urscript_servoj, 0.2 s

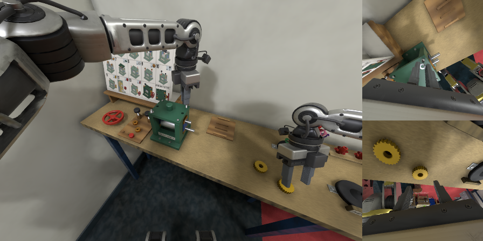R joints 91 77 -110 116 -82 99 33, 255 -357 897, -50 -5 -87, 11 -99 0, 55. L joints 106 1 -104 60 -69 86 -12, 512 -22 1025, 0 0 -100, -93 -36 0, 15. Torso joints 415. Base. Camera 122 -1 1291, 72 -1 -70, -1 -100 0
servoj([1.5902, 1.3430, -1.9114, 2.0212, -1.4237, 1.7222, 0.5717]) # right
rq_move(126) # right
servoj([1.8506, 0.0195, -1.8221, 1.0539, -1.2065, 1.5016, -0.2173]) # left
rq_move(221) # left
set_torso([0.415])
set_base([0.000, 0.000, 0.0000])

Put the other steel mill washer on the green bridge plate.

servoj([1.5900, 1.3427, -1.9114, 2.0203, -1.4237, 1.7222, 0.5709]) # right
servoj([1.8399, 0.0071, -1.8254, 1.0394, -1.2110, 1.4956, -0.2197]) # left
rq_move(230) # left
set_base([0.000, 0.000, 0.0002])
